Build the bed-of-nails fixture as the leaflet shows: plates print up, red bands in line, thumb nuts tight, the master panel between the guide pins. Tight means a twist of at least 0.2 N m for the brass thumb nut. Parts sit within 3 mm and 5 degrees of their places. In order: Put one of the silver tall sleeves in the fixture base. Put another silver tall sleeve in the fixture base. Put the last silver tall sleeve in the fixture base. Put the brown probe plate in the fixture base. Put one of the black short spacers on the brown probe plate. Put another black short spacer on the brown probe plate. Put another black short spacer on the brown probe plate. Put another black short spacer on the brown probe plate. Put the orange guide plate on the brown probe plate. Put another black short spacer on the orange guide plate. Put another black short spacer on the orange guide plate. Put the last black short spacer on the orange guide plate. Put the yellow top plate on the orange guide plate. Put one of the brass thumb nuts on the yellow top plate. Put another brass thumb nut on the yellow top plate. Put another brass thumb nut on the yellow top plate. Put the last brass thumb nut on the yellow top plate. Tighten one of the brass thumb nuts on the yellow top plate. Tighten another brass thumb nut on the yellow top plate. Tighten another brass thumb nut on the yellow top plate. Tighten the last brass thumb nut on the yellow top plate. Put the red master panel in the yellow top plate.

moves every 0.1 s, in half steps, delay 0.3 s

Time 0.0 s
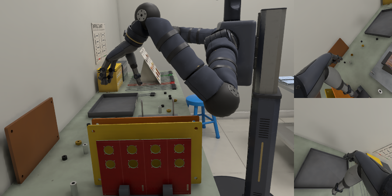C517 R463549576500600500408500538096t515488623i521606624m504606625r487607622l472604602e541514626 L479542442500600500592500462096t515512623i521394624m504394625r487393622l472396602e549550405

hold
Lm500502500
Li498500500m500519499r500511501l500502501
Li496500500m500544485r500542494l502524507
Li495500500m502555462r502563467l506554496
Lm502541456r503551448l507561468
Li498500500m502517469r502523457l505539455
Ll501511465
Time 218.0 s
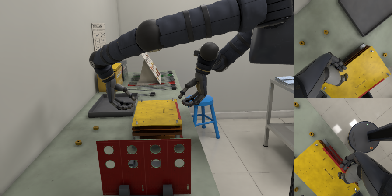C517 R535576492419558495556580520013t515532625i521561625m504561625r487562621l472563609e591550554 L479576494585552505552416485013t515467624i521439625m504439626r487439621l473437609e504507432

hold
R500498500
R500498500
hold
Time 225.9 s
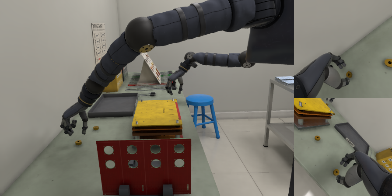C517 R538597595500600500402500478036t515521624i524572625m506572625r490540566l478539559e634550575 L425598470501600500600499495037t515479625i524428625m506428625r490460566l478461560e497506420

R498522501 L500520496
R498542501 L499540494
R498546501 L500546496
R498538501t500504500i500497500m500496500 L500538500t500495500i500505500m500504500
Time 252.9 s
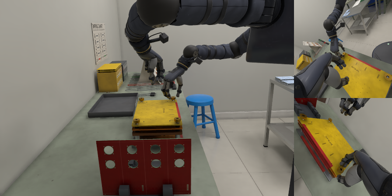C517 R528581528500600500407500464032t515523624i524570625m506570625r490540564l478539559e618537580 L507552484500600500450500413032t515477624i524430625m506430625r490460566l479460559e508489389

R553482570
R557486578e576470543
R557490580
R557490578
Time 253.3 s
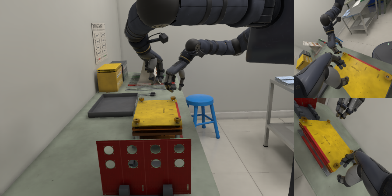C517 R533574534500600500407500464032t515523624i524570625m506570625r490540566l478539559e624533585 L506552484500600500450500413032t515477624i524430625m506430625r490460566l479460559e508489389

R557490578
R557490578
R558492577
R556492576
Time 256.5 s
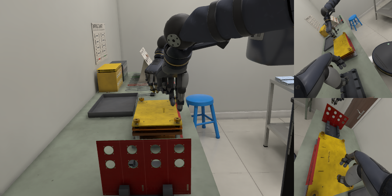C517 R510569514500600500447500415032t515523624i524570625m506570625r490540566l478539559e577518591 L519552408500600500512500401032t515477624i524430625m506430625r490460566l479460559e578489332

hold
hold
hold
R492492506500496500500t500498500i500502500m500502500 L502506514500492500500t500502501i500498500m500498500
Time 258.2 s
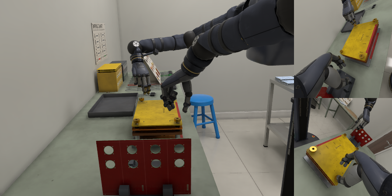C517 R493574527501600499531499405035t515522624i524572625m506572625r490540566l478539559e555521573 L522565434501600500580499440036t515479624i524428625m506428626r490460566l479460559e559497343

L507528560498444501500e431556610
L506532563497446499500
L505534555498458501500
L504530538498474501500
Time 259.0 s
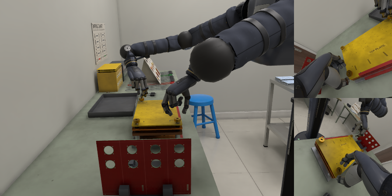C517 R489578530500600500545500411035t515522624i524572625m506572625r490540566l478539559e550520567 L524577458500600500599500511036t515479624i524428625m506428626r490460566l479460559e535520381

hold
Le505510498
Le521538493
L502500499e533558492
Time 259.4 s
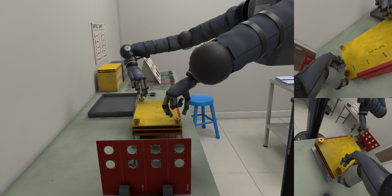C517 R489578529500600500545500411035t515522624i524572625m506572625r490540566l478539559e550520567 L525578458500600500599500512036t515479624i524428625m506428626r490460566l479460559e535522382

Le537562494
L500500500e539560498
Le542560501
Le544558505
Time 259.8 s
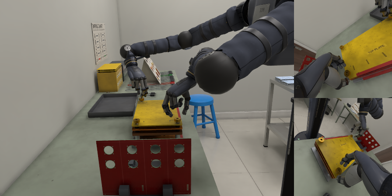C517 R489578529500600500545500411035t515522624i524572625m506572625r490540566l478539559e550520567 L525578458500600500599500512036t515479624i524428625m506428626r490460566l479460559e539529381

Le545556508
Le535540509
hold
hold
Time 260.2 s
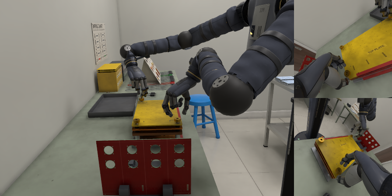C517 R489578529500600500545500411035t515522624i524572625m506572625r490540566l478539559e550520567 L525578458501600500599499512036t515479624i524428625m506428626r490460566l479460559e548542381

R499510498 L500510500
R499520498 L499518498
R499524498 L501522497
R499522498 L502522499
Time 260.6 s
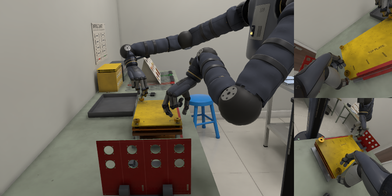C517 R489578529500600500545500411035t515522624i524572625m506572625r490540566l478539559e550520567 L525578458500600500599500512036t515479624i524428625m506428626r490460566l479460559e553547382

R500518500 L500518500
R501512502 L500512500
R500506500 L500506500
hold
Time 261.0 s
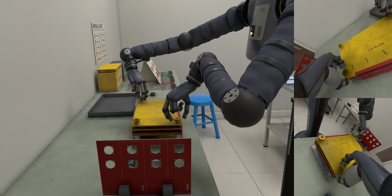C517 R489583529500600500545500411035t515522624i524572625m506572625r490540566l478539559e549522565 L525582458500600500599500512036t515479624i524428625m506428626r490460566l479460559e554548381

hold
Rt500504500i500496500m500496500 Lt500496500i500504500m500505500
Rt500505500i500495500 Lt500495500i500505500
Ri500495500m500496500 Li500505500m500506500
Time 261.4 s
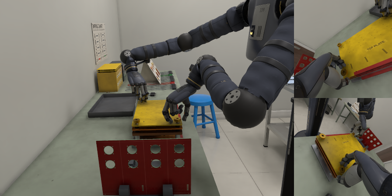C517 R489584529500600500545500411035t515522624i524572625m506572625r490540566l478539559e549523564 L525584458500600500599500512036t515479624i524428625m506428626r490460566l479460559e555548381

Rt500504500i500495500m500496500 Lt500496500i500505500m500506500
Rt500503500i500495500m500496500 Lt500496500i500505500m500506500
Rt500503500i500495500m500496500 Li500505500m500506500
Rt500504500m500496500 Lt500501500i500505500m500501500
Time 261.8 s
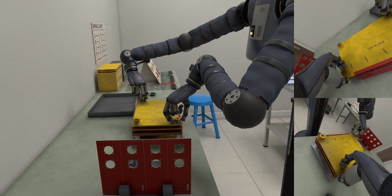C517 R489584529500600500545500411026t515526624i524567625m506568625r490540566l478539559e549523564 L525584458500600500599500512026t515474624i524433625m506434626r490460566l479460559e555548381

Rt500499500i499500500m500496500
Rm500495500 Lt501493499i500503499m500504498r500500499
Rt501504499i499496499m500499499 Lt501486497i499505498m499508497r500500497l500500498
Rt501511497i499493498m500497498r500501498l501500498 Lt501490498i499504498m500506498l501500497
Rm500497498r500500497 Lt501490497i499506498m500506497r500500497
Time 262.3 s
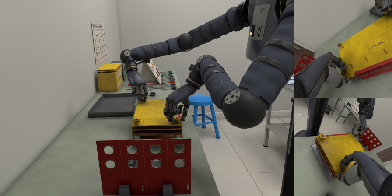C517 R489584529500600500545500411021t515528624i524564626m506563625r490540566l478539559e549523564 L524584458500600500599500512021t515474624i524438626m506437626r490460566l479460559e555548381

Rt501511497i499493498m500495498l501501497 Lt501489497m500507497r500500497l501499498
Rt502511498i499492498r500500497 Lr500500497l500500498
Rr500500497l500500498 Lr500500497l500500498
Rr500500497l500500498 Lr500500497l500500498
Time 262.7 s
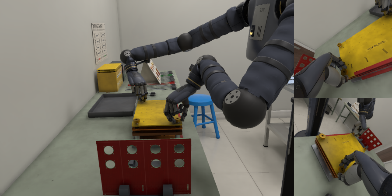C517 R489584529500600500545500411018t514530624i524563626m506562625r490540563l479540557e549523564 L525584458500600500599500512018t515471624i524438625m507438625r490460563l479460556e555548381

Rt502511497r500500497l500500498
R500500500500506500500 L501500502500506500500m499506498r500499498l500499498
R500500500503544501500t502509498i499493498m500496499r500501497l500501498e530502542 L501500502500544500500
R501500502503586501500t502508498l500501498 L500500500500586500500
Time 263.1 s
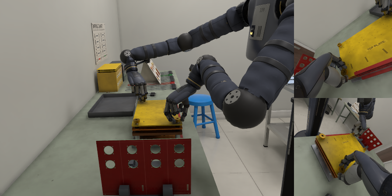C517 R489584529500600500545500411018t514530624i524563626m506562625r490540560l479540554e549523564 L525584458500600500599500512018t515471624i524438625m507438625r490460559l479460554e555548381

R501500502500604500500t501509498l500501498 L502500499500604500500r499499499l500499499e499428409
R501500502498604501500r499501499 L502500499500604500500t500488497
R501502502499596503500t502510497 L502500499502594499500t500487496i498507498m500507497l500499499
R501502502499586503500r499502499 L502500499502586499500r500499499e485432461
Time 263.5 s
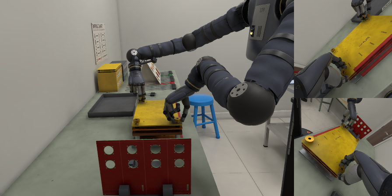C517 R489584529500600501504501400018t515530624i524563626m506562625r490541557l478541552e556524572 L525584458500600499595500469017t516471624i524439625m506439625r490459558l478459552e554543372

R502502499498580501500t502509498m500497499 L502500499502580499500
R502502499498574501500e533514514 L500500500502574499500r500498499e466430493
R501500497500570500500t502511497m500497498e531544495 L499500498501572497500
R501500497500570500500e529562481 L499500498499570498500
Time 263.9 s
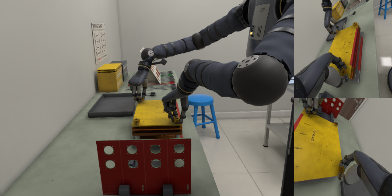C517 R489584529500600501439501421018t515530624i524562626m506562625r490542556l478542551e570523585 L525584458499600499553499415017t516470624i523438625m505439625r490458557l478458551e552527360

R499500498501572502500t503511497e527574466 L499500498500570500500
R499500498501574502500t504512497e517574455 L499500498502570499500
R499500498500578500500t504513497i498493498m499496499 L499500498502576499500t498487496
R499500498500588500500t504514496 L497500499500588500500
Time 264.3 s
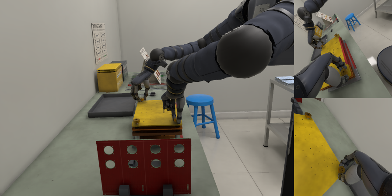C517 R489584529500600500407500464018t514529624i524562626m507562625r490543556l478542551e577531585 L525584458500600499501499400017t516471624i523438625m505439625r490457556l478458551e544514361

R497500497502598499500 L498500501500598500500
R497500497502604499500 L498500501500604500500
R497500499502608499500 L498500501500608500500e461502590
R497500499500608500500 L498500501498608501500
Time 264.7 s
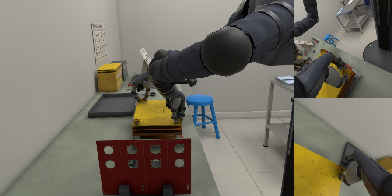C517 R489584529500600500403500526017t515529624i523562626m506561625r490543556l478542551e578544575 L525584458499600500443500418017t516471624i523438625m505439625r490457556l478458551e539514369

R497498497502598499500t502509498i500496499m500499499 L498498501497596499500t499491498i499505498m501504498e470488586
R497498497501566497500t501502500i500499500m500499500 L498498501497566499500t500498500i500501500m500501500
R497500499501536497500t501499500i500501500m500501500 L498500501498538501500t500501500i500499500m500499500
R493494494501524502500t502498500i500503500m500502500e490508452 L498498501499526503500t500502500i500498500m499498500
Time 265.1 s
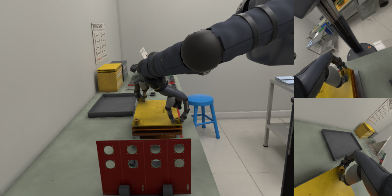C517 R489584529499600499451500587018t514528624i523561625m506561625r490543556l478542551e569553555 L525584458500600501401500484017t515471624i523438625m505439625r490457556l478458551e531515387

R494494496500524500500t502498500i500505500m500503500e511534397 L500500500498524501500t500504500i500497500m500497500
R504504498500526496500t501496500i500508500m500506500r500500501l500500501e516534390 L500500500498524501500t500505500i500494500m500494500r500501501l500500501
R511510500500526496500t500497500r500500503e506514425 L499500498500524500500t500503500m501494500r500502503l501502503
R504504500501524497500t500499500r500499503l501498505e497500449 L500500500500524500500r500501503l501503504
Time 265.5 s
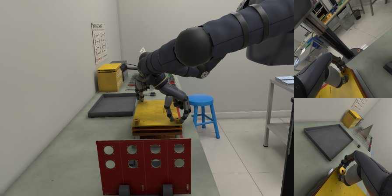C517 R488583529498600500478499598022t514526624i523563626m506564625r490543556l478542551e564554543 L525584458500600501401500514022t516473624i524435626m505437626r490457556l478458551e529514396

R503502501502524499500i500501500m501502500r500498506l500499503e492496453 L501500502498524501500t499500500r500501506l500501504
R502502499500518500500t501500500r500499504l501497504e494496461 L501500502498520501500l500501502
R501502497500508500500r500501504l501498503 L500500500500510500500r500500502l500500502
R501500497502482499500r500500502l501499503 L501500497500482500500r500500502
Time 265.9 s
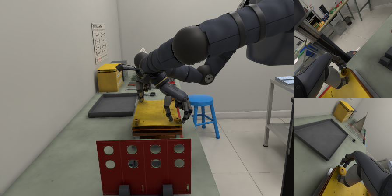C517 R489584529500600500497500600031t514523624i523570626m506569625r490542559l478540554e565558525 L525584458500600500405500532031t516476624i524430626m506431626r490458559l479460554e528513400

R500500500500438500500r500500502 L502502499500438500500r500500502l500500502
R500502500500406500500 L503502501500406500500e517512429
R502500499500394500500r500500501l500500501e558524595 L502500499500394500500r500500502l500500502
R502498499500392500500r500499501e553510610 L500498500501392502500l501500501
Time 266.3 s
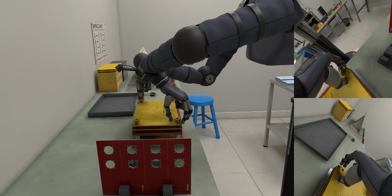C517 R489584529500600500491500600031t515524624i523570626m507570625r490541564l479538558e566558521 L525584458500600500403500526031t515476624i524430626m506430626r490459563l478460557e528513401

R502500499500392500500 L500498500503392501500r500501501l501500501
R502502499497394499500r500499501 L500498500502392499500e541500410
R502500499497394499500 L499500498502392499500
R500498500498398501500 L500500500503398501500
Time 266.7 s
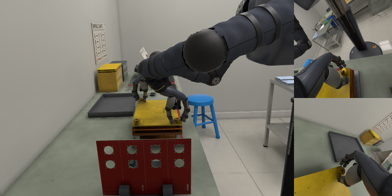C517 R489584529500600501423499563031t515524624i523570626m507570625r490541565l478538559e577563539 L525584458499600499414499450031t515476624i524430626m506430626r490459565l478460559e532515384

R501498502498410501500 L503500501503412501500
R501498502496420500500 L503500501502422499500e529500461
R498498501496424500500 L503500501502424499500e538532468
R498498501498424501500 L503498503501422502500e553572476
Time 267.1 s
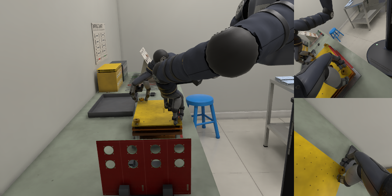C517 R489585529500600502400500491031t515524624i523570626m507570625r490540566l478538559e584559559 L524584458500600499474499403031t515476624i524430626m506430626r490460566l479461559e541514366

R500498500498420501500 L501498502501420502500e561594490
R501498502497414499500 L499500498500414500500
R499500503499408498500 L499500498500406500500
R498500501499402498500 L496500502499400503500
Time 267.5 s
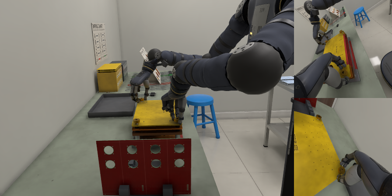C517 R489585529500600501422501437031t515524624i523570626m507570625r490540566l478538559e581551570 L525584458500600500532500405031t515476624i524430626m506430626r490460566l479461559e549521359

R497498499497396499500t500502500i500498500m500498500 L496500502498396501500t500499501i500503500m500502500
R499498498497394499500t500505500i500495500m500495500 L500500500500392500500t500496501i500507500m500506500
R500498500500394500500t500505500i500495500 L502500499498394501500t500495500
R500496500500426500500t500505500i500494500m500495500 L503500501498426501500t500494500i500506500m500505500
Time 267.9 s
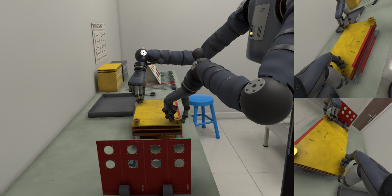C517 R489585529500600501483501401031t515524624i523570625m507570625r490540566l478538559e569543569 L524584458500600500586500450031t515476624i524430626m506430626r490460566l479461559e558539363

R500496500500470500500i500498500m500498500 L503500503497468499500t501494499i500504499m500502499
R501500502502494499500t501512496i499494498m499495498r500500499l501501499 Lt502485496i499507498m500505498r500500498l500500498
Rt502525491i498488496m499489495r500500497l501501498 Lt503481494i498508497m500507497r500500497
R500500500t503529488i498485494m499487494l501501497 Lt502485495r500500497l501500497
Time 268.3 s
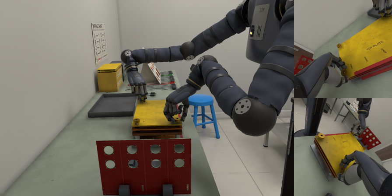C517 R489584529500600499545500411021t515528625i524564626m507564625r490540566l478538559e552533558 L525584458500600501599500511021t514473625i524437626m506437626r490460566l479461559e561553381

Rt504525490m500488495r500500497 Lt502485496i499509497m500508497r500500497
Rt504525490i498485495m500488495r500500497l500500498 L500500500r500500497l501499498
Rt504524491r500500497l500500498 Lr500500497l500500498
R502498499t503519494i498488497m500491497r500500497l500500498 Lt503485496i499508498m499506498r500500497l500500498
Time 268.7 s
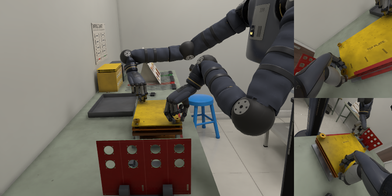C517 R489585529500600500545500411016t514532623i523564625m506562624r490540563l479540557e551533558 L525584458500600500599500512018t514470624i523438625m506437625r490460563l479460556e561554383

Rt503514496i499491498m500494498r500501497l501501498 Lt503487496i498507498l500500498
R502498499t503512496i499493498m500495498l500501498 Lt503488497i498506498m499505498r500499497l500499498
Rt502510497i499494498m499496498r500501497l500501498 Lt502489497m500504498l500499498
Ri499494498m499497499l500501498 Lt502490497i499506498
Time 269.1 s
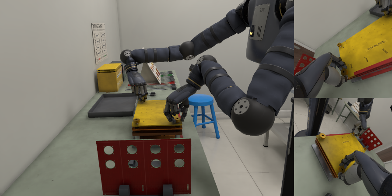C517 R489584529500600500545500411016t514531624i523563625m507562625r490540560l479540554e551533558 L525584458500600500599500512017t514470624i524438625m506438625r490460559l479460554e561554383

R500498500500512500500t502510498r500501498 L500500500500514500500t502489497r500499499l500499499
R500500500500554500500t502512497m500496499l500501499 L500500500500554500500t502488497m500505498e492464442
R502500499500590500500i499493498r500502499 L500500500500590500500t502485496i499508498m500506498r499498499
R502500499500604500500t502513496 L502500499500604500500t502483495
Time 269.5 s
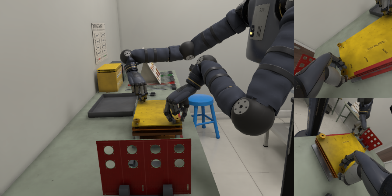C517 R489584529500600500544500410018t515530624i523563625m506562625r490541557l478541552e551533558 L525584458500600500599500511018t514471624i524438625m506438625r490459557l478459552e561554383

R502500499500606500500t503514496m500496498 L502500499502606499500e488422420
R502500499499602503500t504515496i499492498m500495498 L502502499502602499500t501484496
R501500497499596503500 L502502499502598499500t501486496m500505498
R501500497498590501500 L502500499502590499500t501487496e461424480
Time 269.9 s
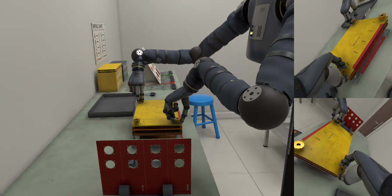C517 R489584529501600501480501402017t514530624i524563625m506562625r490543556l478542551e564541567 L525584458500600499585499447017t515470624i524438626m506438625r490458556l478458551e559543368

R499500498500584500500 L500500500502582499500t501488497i499507498m500504499
R498500496501580502500t503513496i499494497m500496498e529536476 L499502498502578499500t500489497i499506498
R500500496501580502500i499494498m500497499 L499502498502580499500m500503499
R500500496500582500500t503512497 L500500500502582499500t500490497
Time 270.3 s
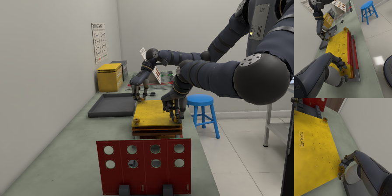C517 R489584530501600500421500439017t515530624i524563626m506561625r490543556l478542551e579547572 L525584458500600499529499404017t515470624i524438626m506438625r490457556l478458551e552526359

R498500496500590500500t503514496i499493498m500496498 L500500500499590498500
R496498495503600501500t504516495i498491497m500494497 L500500500499600498500
R496498495503604501500m500495498 L498500501500606500500t499488497m500504498
R497498497502606499500t504517495 L498500501500608500500t499486497i498507498m500505498
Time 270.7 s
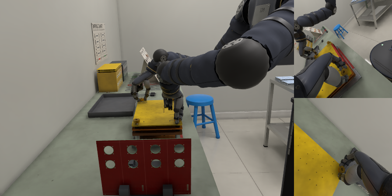C517 R489584530500600499400500497017t515530624i524563625m506562625r490543556l478542551e584555565 L525584458499600500469500405018t515471624i524438625m506438625r490457556l478458551e545520363

R497498497502608499500t504518494m500495498 L500500500497608499500e458492593
R497498497502608499500t504517495i499492498 L500500500497608499500t499488497m500504499
R495498498503602501500t502508498i500497499m500498499 L498500501498604501500t500495498i500503499m500502499e470484586
R495496498503596501500t501500500i500501500m500501500 L498500501498598501500t500501500i501500500m500500499
